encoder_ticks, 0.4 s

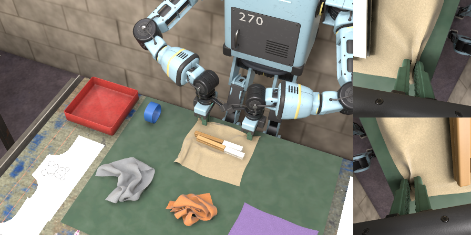R joints 72 29 -89 103 65 -84 -14, 384 -101 867, 0 1 -100, 100 -2 0, 10. L joints 66 26 -82 102 61 -90 -16, 380 82 867, -1 1 -100, -100 0 1, 9. Torso joints 513. Base. Camera 1405 322 2158, -58 -31 -75, -44 90 -3
2869,2383,1036,3225,2790,1097,1889,10,2802,2340,1116,3209,2740,1023,1868,9,513,0,0,2048

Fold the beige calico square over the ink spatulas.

2870,2380,1037,3211,2792,1100,1878,4,2803,2337,1117,3195,2740,1028,1858,5,513,0,0,2048
